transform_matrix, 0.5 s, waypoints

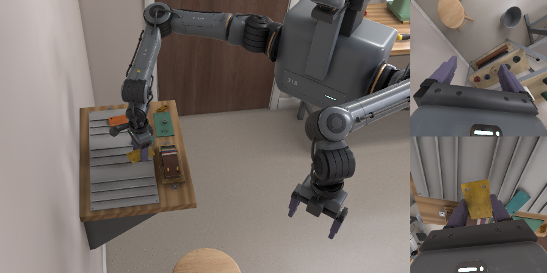R 421 -463 72, 0 -1 -100, -42 -91 1, 53. L 584 220 412, 0 0 -100, 0 100 0, 94. Base. Camera 1282 328 1331, -60 -37 -71, -56 83 5
right matrix: 0.909 -0.416 0.001 0.421 -0.416 -0.909 -0.007 -0.463 0.004 0.006 -1.000 0.072; gripper: 0.053
left matrix: -1.000 0.000 -0.002 0.584 0.000 1.000 0.000 0.220 0.002 0.000 -1.000 0.412; gripper: 0.094
base: 0.000 0.000 0.000

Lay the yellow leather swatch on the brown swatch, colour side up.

right matrix: 0.910 0.415 -0.002 0.392 0.415 -0.910 0.004 -0.396 0.000 -0.005 -1.000 0.076; gripper: 0.049
left matrix: -1.000 0.000 -0.001 0.584 0.000 1.000 0.000 0.219 0.001 0.000 -1.000 0.412
